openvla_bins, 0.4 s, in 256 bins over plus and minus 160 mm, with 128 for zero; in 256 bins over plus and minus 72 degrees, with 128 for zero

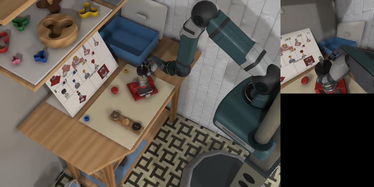R 15 -122 1649, -79 43 44, -11 -80 59, 38, tips 14 9 124, 15 80 126, 6 45 63. Base. Camera 1426, -1 -59 -81

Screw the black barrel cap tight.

128 128 128 128 128 128 114 129 128 128 128 131 128 128 127 135 128 128 128
